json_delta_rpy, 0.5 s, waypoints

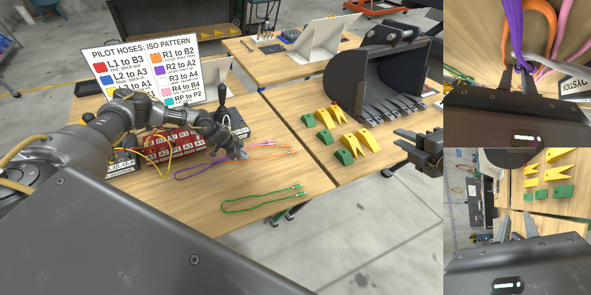R 634 -302 305, 83 35 -44, -20 -56 -81, 27. L 581 129 16, 29 -54 -79, 88 48 0, 20. Base. Head 25 53. Camera 117 31 692, 54 26 -80, 42 -91 0

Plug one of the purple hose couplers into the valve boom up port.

{"right": {"position": {"x": 0.0, "y": 0.3, "z": 0.1}}, "left": {"position": {"x": -4.5, "y": 5.4, "z": -1.1}, "rotation": {"roll": 0.1, "pitch": 0.1, "yaw": 0.0}, "grip": 0.17}, "head": {"pan": -0.1, "tilt": 0.0}}
